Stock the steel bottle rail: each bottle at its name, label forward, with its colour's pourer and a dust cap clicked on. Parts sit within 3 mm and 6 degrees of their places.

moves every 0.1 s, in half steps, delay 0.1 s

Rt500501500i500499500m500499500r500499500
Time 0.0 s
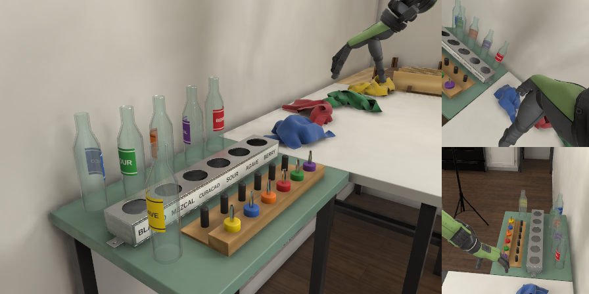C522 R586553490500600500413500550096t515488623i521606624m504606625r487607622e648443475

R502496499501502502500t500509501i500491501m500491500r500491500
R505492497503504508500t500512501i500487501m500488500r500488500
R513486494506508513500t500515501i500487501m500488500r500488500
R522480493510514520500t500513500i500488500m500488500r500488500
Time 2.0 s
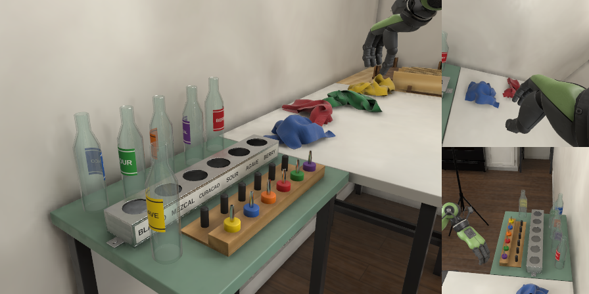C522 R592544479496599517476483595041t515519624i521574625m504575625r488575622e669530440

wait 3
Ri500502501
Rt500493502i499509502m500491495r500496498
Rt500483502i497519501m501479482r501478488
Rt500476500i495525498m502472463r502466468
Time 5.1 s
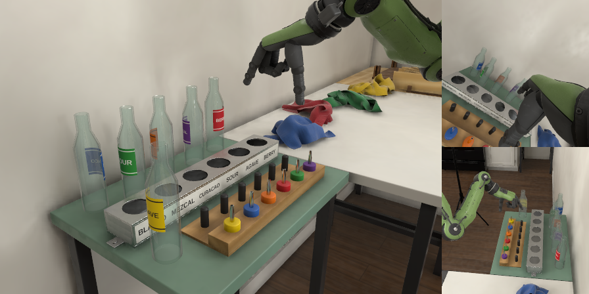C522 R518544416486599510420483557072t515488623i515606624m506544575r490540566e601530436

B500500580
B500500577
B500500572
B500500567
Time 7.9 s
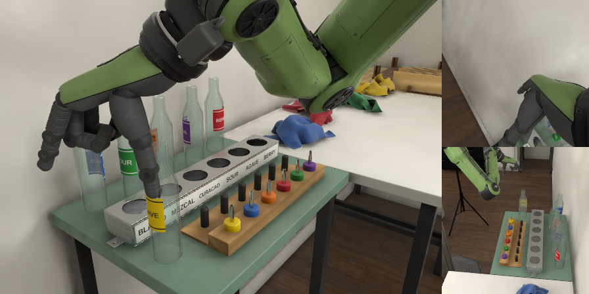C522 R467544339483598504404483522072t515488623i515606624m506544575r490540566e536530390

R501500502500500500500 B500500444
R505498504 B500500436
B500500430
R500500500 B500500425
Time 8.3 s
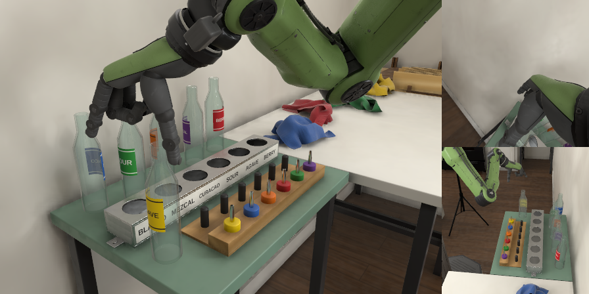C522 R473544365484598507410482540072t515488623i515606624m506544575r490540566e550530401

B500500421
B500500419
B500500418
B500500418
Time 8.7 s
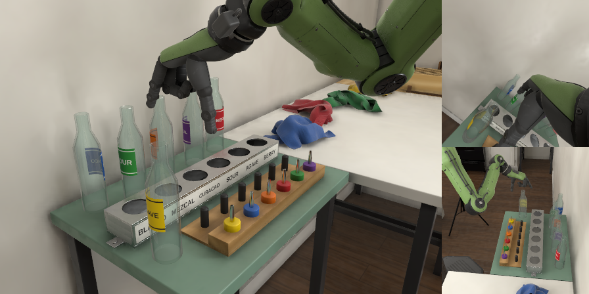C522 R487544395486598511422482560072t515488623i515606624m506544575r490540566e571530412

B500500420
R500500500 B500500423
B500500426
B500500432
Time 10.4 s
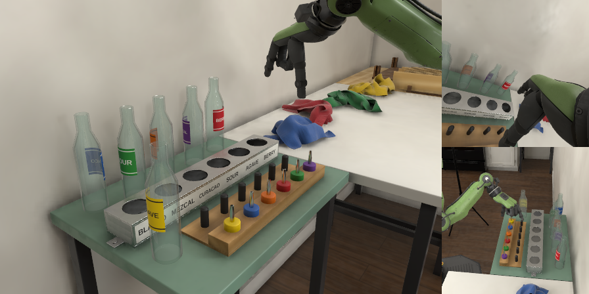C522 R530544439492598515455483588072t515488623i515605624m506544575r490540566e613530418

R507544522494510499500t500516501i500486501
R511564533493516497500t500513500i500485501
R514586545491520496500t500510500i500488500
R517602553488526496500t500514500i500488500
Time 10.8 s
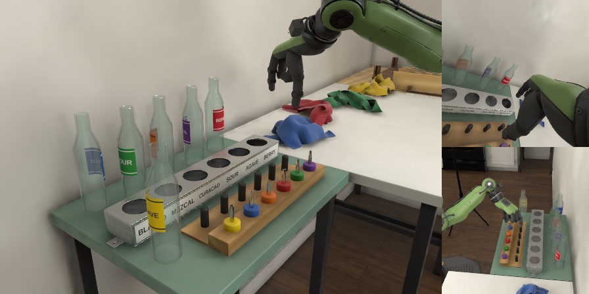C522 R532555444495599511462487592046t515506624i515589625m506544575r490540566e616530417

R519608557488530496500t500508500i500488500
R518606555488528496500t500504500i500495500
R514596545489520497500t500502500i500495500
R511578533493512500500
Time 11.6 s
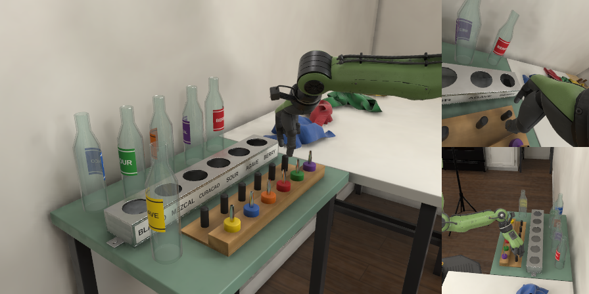C522 R537589459500600500481500598024t515519624i515572625m506544574r490540566e613534413

Rr500500501
Rm500501500
R500500500
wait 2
R498512501500494500500t501509500i500492500
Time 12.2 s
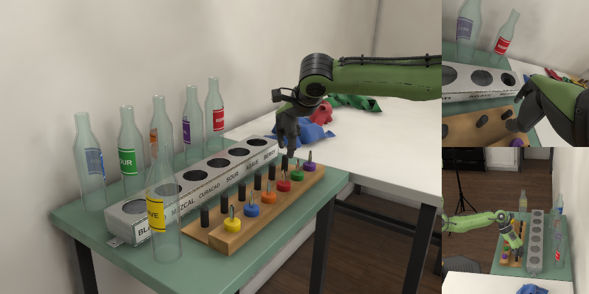C522 R537589459500600500481500598026t515519625i515575625m506544574r490540566e613534413

R499526503500490500500t500513500i500489500
R501532502500488500500t500512500i500488500
R500530500500488500500t500511500i501489500
R502518499500492500500t500504499i500496499m500500499r500500499
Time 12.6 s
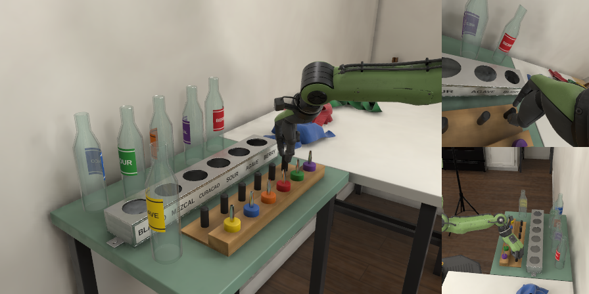C522 R537594459500600500473500596005t515533625i516561626m506544574r490540566e613535412

R502506499t501508497i501492497m500500497r500500497
Rt501512496i502488496
Rm500500497r500500497
Rm500500497r500500497
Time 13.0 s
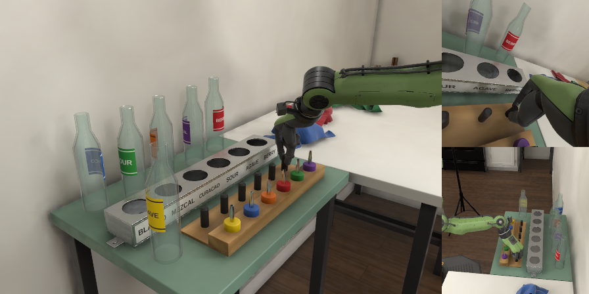C522 R537595459500600500472500596003t515534624i516559625m506544571r490540563e614535412

Rm500500497r500500497
Rm500500497r500500497
Rm500500497r500501497
R500498500
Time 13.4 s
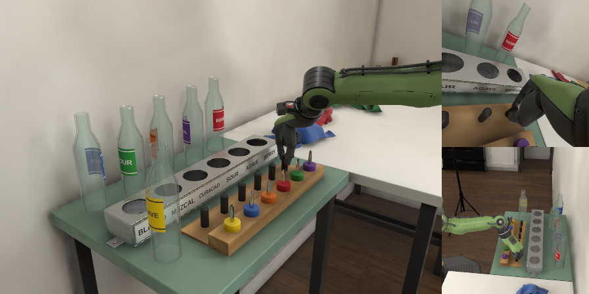C522 R537595459500600500472500596003t515534624i516559625m506544567r490541559e614535412

R500490500500504500500m500500497r500501497
R500474500500510500500
R498450501500522500500m500500497r500501498
R499430498500530500500
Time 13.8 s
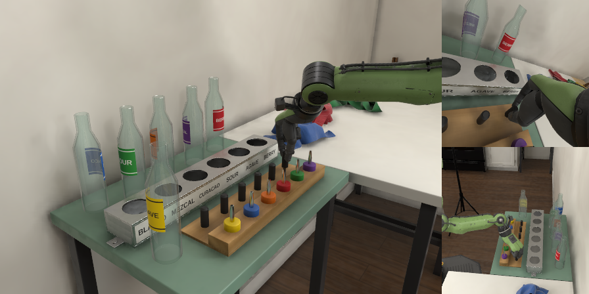C522 R537590459500600500480500598003t515534624i516559625m507544564r490542556e613534413

R502424496500536500500
R509428492500536500500
R523450481500530500500
R538472467499522498500
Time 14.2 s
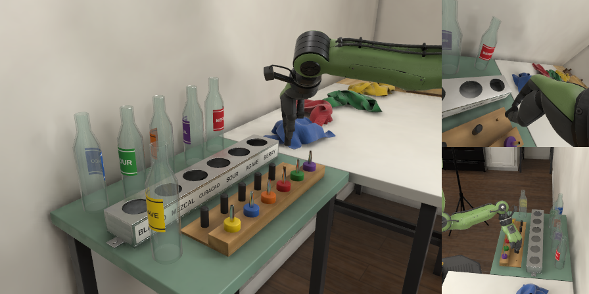C522 R539576457499600500505500600003t515534624i516559625m507544563r490542556e611532416

R552490458499516498500
R552500458500510500500
R536510470500500500500
R515516486499492498500
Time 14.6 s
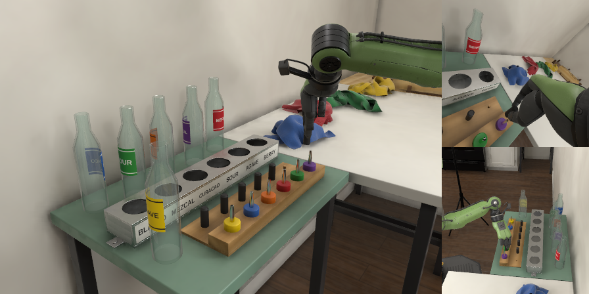C522 R549575450499600500512500599003t515534624i516559625m507544563r490542556e620531415

R502512496499492498500
hold
hold
hold
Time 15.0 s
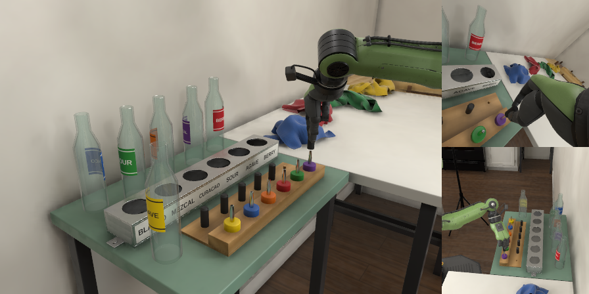C522 R549576449500600500508500600003t515534624i516559625m507544563r490542556e621531415

hold
R499512498500490500500
R499524498500480500500
R502536499500472500500
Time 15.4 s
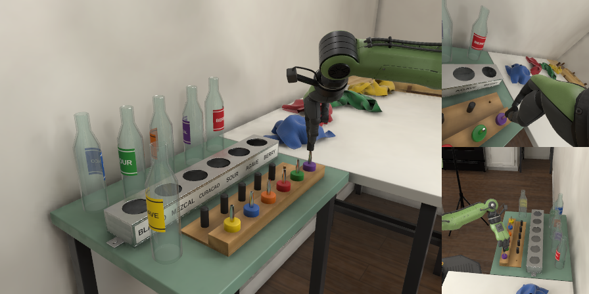C522 R549579449500600500501500600003t515534624i516559625m507544563r490542556e623531414

R502540499500468500500t502512496m500501500r500501500
R500534500500474500500
R499520498501486502500
hold
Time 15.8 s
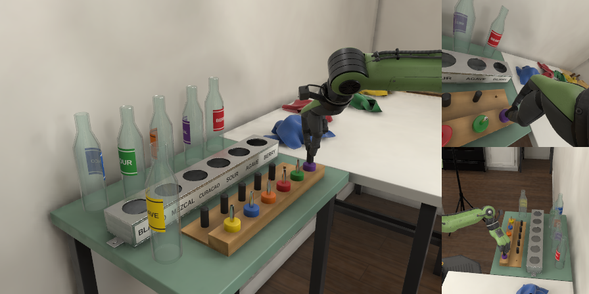C522 R549586449500600500484500599003t516535624i516560625m507545563r490543556e627530413

R499502498500498500500
R500500500
hold
Rt501508497i501491497
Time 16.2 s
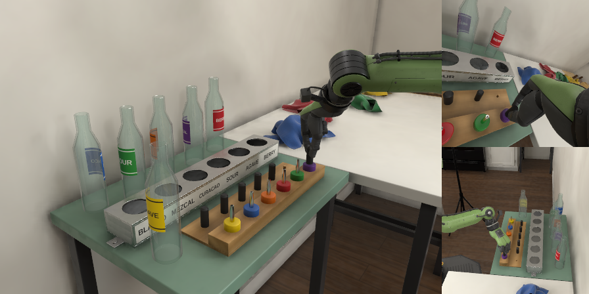C522 R549586449500600500483500598003t516535624i516560625m507545563r490543556e627530413

R500500500500502500500t500503499i500497499
R500498500t500499500i500501500
R500498500500502500500t500498500i500502500
R500494500500504500500t500497500i500503500
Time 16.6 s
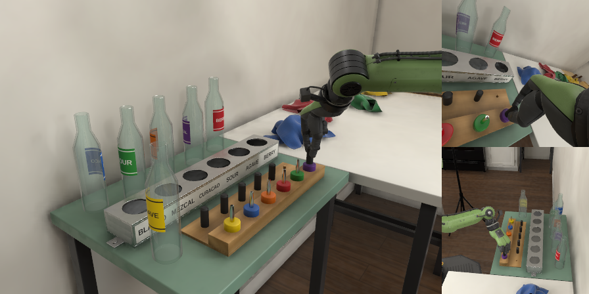C522 R549586449500600500484500599006t516533624i516561625m507545563r490543556e627530413

R500486500500508500500t500496500i500504500
R499476498500514500500t500488500i500511500m500498503r500498504
R494464499500524500500t500488500i500511500m500499503r500499505
R487456499500526500500i499508500m500498508r500499505
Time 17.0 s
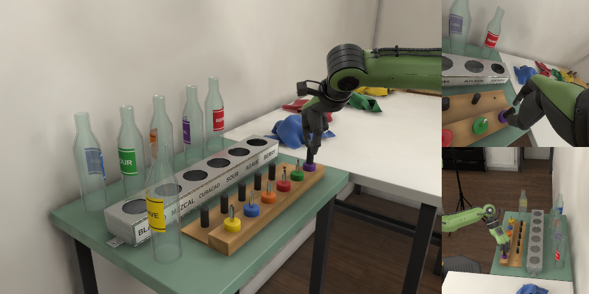C522 R549581449500600500495500600020t516523624i516571625m507544565r490542559e625531414

R473468498500504500500m500499507r500499505
R454488498500476500500m500500506r500499505
R432508498500456500500r500499504
R417522496500448500500m500501502
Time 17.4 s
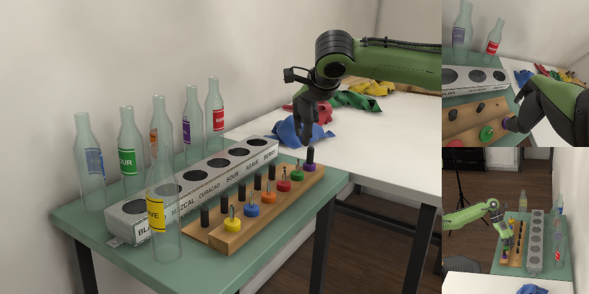C522 R540577448500600500483500599025t516519624i515575625m507543573r490541565e618533413

R423538494500452500500t499500500
R443548496501462502500
R470546498501476502500
R490534499501486502500
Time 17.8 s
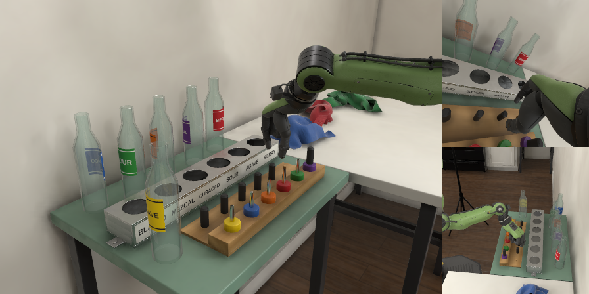C522 R527586448500600500457500590026t515519624i515575625m507544574r490540566e611538408

R499518498
R502506499500498500500
hold
hold
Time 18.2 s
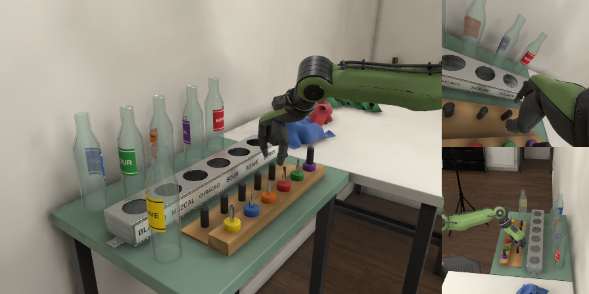C522 R527589447500600500454500589026t515519624i515575625m507544574r490540566e611538407

hold
R500514500500496500500t500508500i500492500
R499526498500494500500t500511500i500488500
R501532497500492500500t500511500i500488500
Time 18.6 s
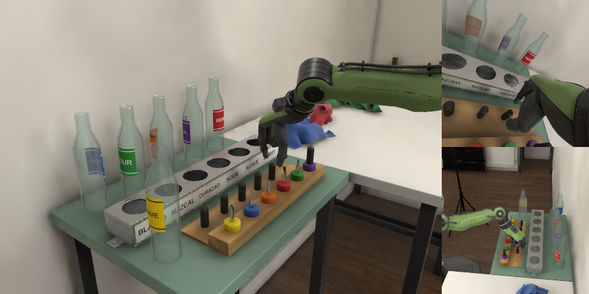C522 R527591447500600500452500588016t515525624i515568626m507544574r490540566e611538406

R499530498500492500500t500510500i501489500
R500520500t500508500i501494500
Rt500502501i500496500
Rt501501499i501495498
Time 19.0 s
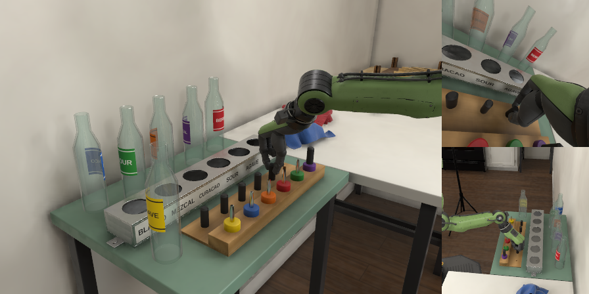C522 R527595447500600500449500586004t515533625i515560626m507544574r490540566e611539405

Rt501505498i502490497m500500498r500500498
Rt501511495i502487495m500500497r500500497
Rm500500497r500500497
Rt501513496i502488496m500500497r500500497
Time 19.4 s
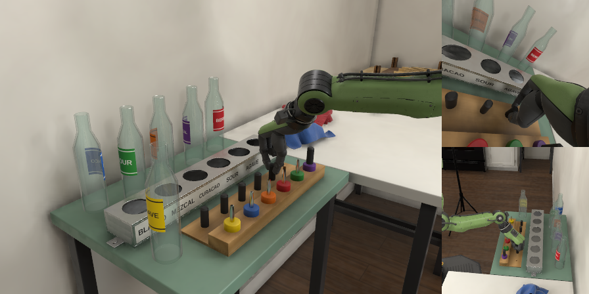C522 R527595447500600500449500586003t515532623i516557625m507544571r490540563e611539405

Rm500500497r500500497
R502498499m500500497r500500497
R502488499500502500500
R499474498500506500500t502512497i502487496m500500497r500501497
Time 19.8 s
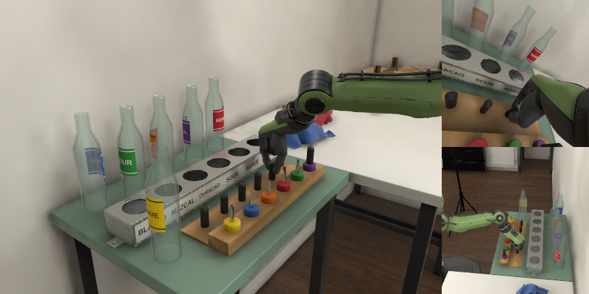C522 R527595447500600500450500586003t515533624i516558626m507544568r490540560e611539406

R499452498500512500500
R499434498500518500500m500500497r500501498
R501424497500520500500
R507428493500520500500m500500497r500501499
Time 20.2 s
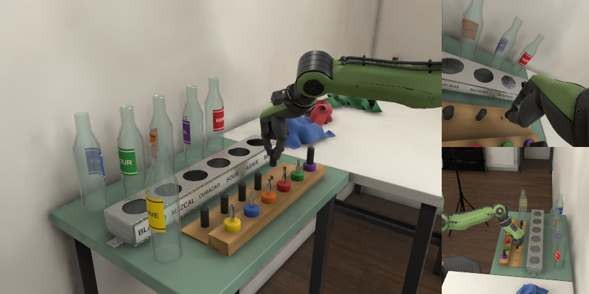C522 R527582447500600500460500591003t515533624i516557626m507544565r490542557e611537409

R522448482500514500500
R537470469500508500500
R550488459500500500500
R553500457499494498500
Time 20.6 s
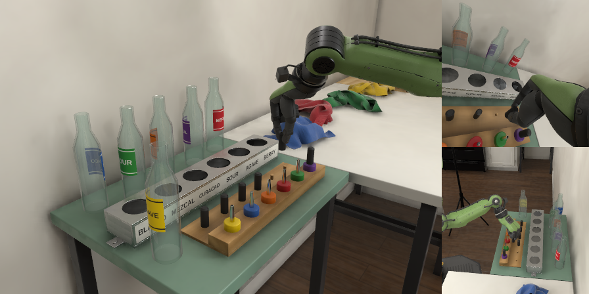C522 R535574442499600500466500594003t515533624i516557626m507544563r490542557e617535410

R537510469499492498500
R518516484500492500500
R505514492
hold
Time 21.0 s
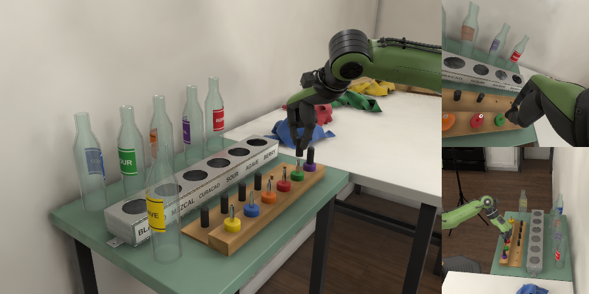C522 R540576437500600500461500592003t515533624i516557626m507544563r490542557e625534409

hold
hold
R500500500500500500500
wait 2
R498502501
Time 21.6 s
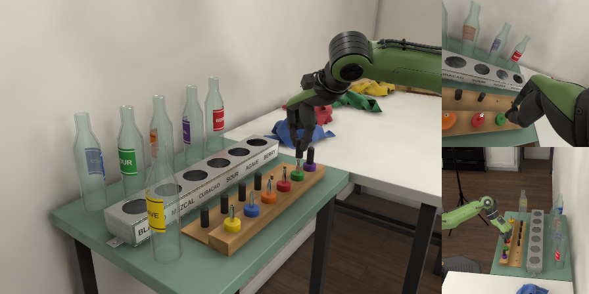C522 R540577437500600500461500592003t515533624i516557626m507544563r490542557e624534409

R498504504
R499512503500496500500
R500522500500492500500t503512496m500501500r500501499
R500534500500486500500
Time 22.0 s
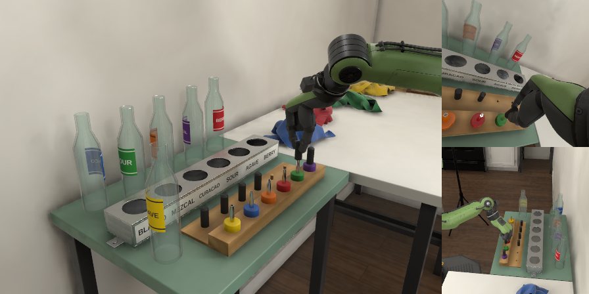C522 R540579438500600500458500591003t515533624i516557626m507545563r490543556e625534409

R500540500500484500500
R501532497500488500500
R499518498500494500500
R500508500
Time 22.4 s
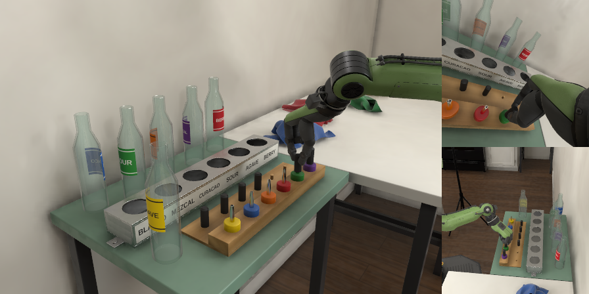C522 R540586438500600500451500587004t516533624i516558626m507545563r490543556e626535407

R500502500500498500500
hold
hold
Rt501506499i501494498
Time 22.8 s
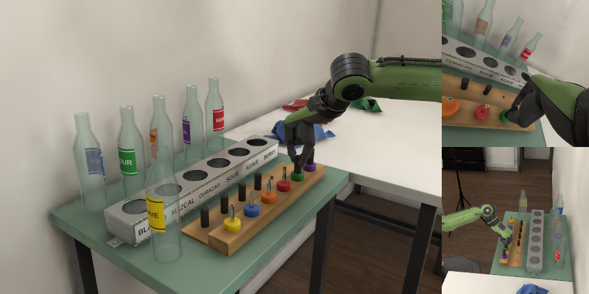C522 R540586438500600500450500587004t516533624i516558626m507545563r490543556e626535407

R500498500500502500500t501500500i500499500
Rt500499500i500502500
R498496501500502500500t500498500i500503500
R500486500500504500500t500497500i500504500
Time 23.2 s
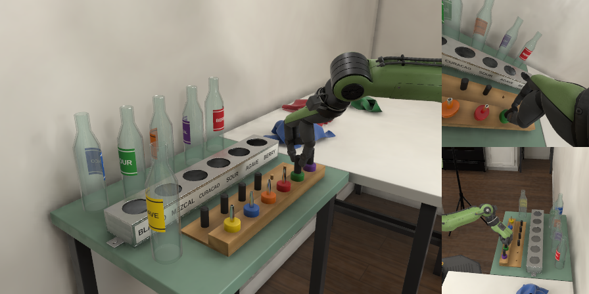C522 R540586438500600500451500587007t516531624i516560626m507545563r490543556e626535407

R499474498500508500500t499492500i499510500m500500502r500499502
R494462499500512500500t499487500i499514499m500498506r500499505
R486454500500512500500t499491500m500499504r500499505
R466470498500500500500m499499507r500499505
